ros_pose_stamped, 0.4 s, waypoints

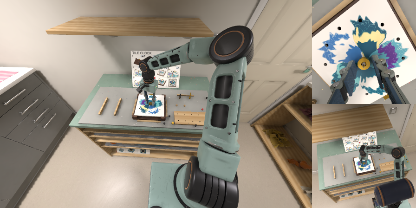R 488 212 939, 0 0 -100, 33 94 0, 34. Base. Camera -3 140 1491, 65 4 -76, 6 -100 0
pose: {position: {x: 0.4878, y: 0.2124, z: 0.9391}, orientation: {x: -0.168, y: -0.986, z: 0.001, w: 0.001}}
gripper: {position: 0.0344}
base: {forward: 0.0000, left: 0.0000, turn_left: 0.000}

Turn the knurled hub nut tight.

pose: {position: {x: 0.4873, y: 0.2124, z: 0.9386}, orientation: {x: -0.074, y: -0.997, z: 0.000, w: 0.000}}
base: {forward: 0.0001, left: -0.0001, turn_left: 0.000}
